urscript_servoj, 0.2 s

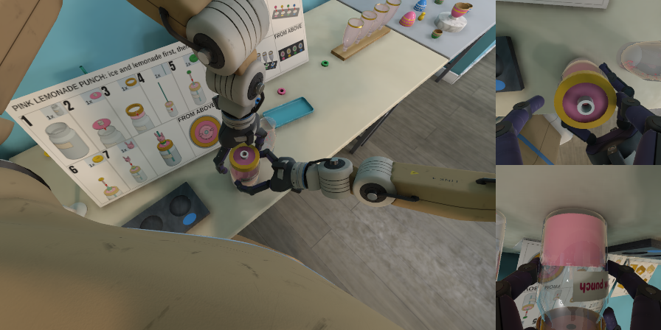R joints 68 10 -116 87 -1 0 -25, 320 127 58, 0 87 -50, -100 0 0, 71, tips 0 -50 146, 0 38 146. L joints 110 12 -117 117 -61 6 -18, 319 134 128, 0 0 -100, 86 -51 1, 86, tips 0 52 146, 0 -51 146. Torso joints 491. Base. Camera 83 24 581, 44 17 -88, 37 -93 0
servoj([1.1933, 0.1729, -2.0250, 1.5240, -0.0260, 0.0034, -0.4395]) # right
rq_move(111) # right
set_thumb([0.000, -0.050, 0.146]) # right
set_index([0.000, 0.038, 0.146]) # right
servoj([1.9270, 0.2040, -2.0481, 2.0372, -1.0651, 0.1090, -0.3215]) # left
rq_move(81) # left
set_thumb([0.000, 0.052, 0.146]) # left
set_index([0.000, -0.051, 0.146]) # left
set_torso([0.491])
set_base([0.000, 0.000, 0.0000])

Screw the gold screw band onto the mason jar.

servoj([1.1961, 0.1764, -2.0244, 1.5299, -0.0264, -0.0001, -0.4382]) # right
rq_move(141) # right
set_thumb([0.000, -0.018, 0.141]) # right
set_index([0.000, -0.005, 0.130]) # right
servoj([1.9047, 0.2029, -2.0120, 2.0351, -1.1032, 0.1023, 0.1469]) # left
rq_move(87) # left
set_thumb([0.000, 0.049, 0.147]) # left
set_torso([0.490])
set_base([0.000, 0.000, -0.0005])
